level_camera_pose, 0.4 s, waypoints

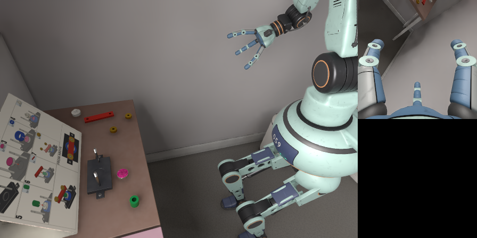R 274 394 875, -80 59 -8, -35 -36 87, 142, tips 0 -82 147, 71 41 147, -71 41 147. Base. Camera 610, 4 67 74, 100 -5 0
R568599469420559492465464587142t500500500i500500500m500500500 B500500500

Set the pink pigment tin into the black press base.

B527498500
